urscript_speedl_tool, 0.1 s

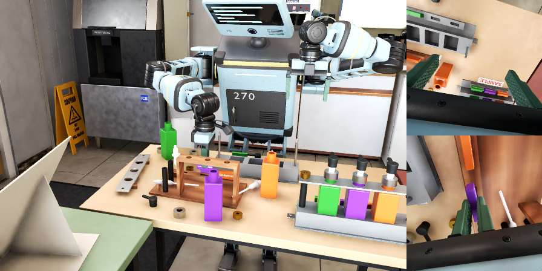R 7 503 1116, 0 100 1, -23 1 -97, 11. L 347 285 1174, 0 100 1, 97 0 -24, 110. Base. Camera 576, 0 34 94, 100 0 0

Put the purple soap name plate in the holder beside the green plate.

speedl(in_tool([0.064, -0.053, -0.066, -0.01, -0.01, -1.23]), a=5) # right
rq_move(255) # right
speedl(in_tool([0.000, 0.000, 0.000, 0.00, 0.00, 0.00]), a=5) # left
rq_move(0) # left
set_base([0.000, 0.000, 0.00])
